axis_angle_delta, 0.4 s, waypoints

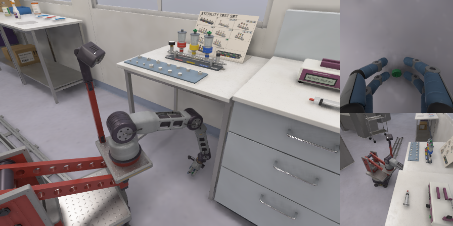R 790 15 32, -19 30 -94, 84 54 -1, 34, tips 19 -26 146, 18 24 146, -18 24 146, -18 -24 146. Base. Camera 38 -804 1316, 46 70 -55, 84 -55 0

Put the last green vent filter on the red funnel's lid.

position: 0.0 0.1 -0.6; rotation: -0.07 -0.97 -0.24 0.2; gripper: 3.6; thumb: 0.0 0.0 0.0; index: 0.0 0.3 0.0; middle: 0.0 0.2 0.0; ring: 0.0 -0.2 0.0
base: 0.0 0.0 0.0
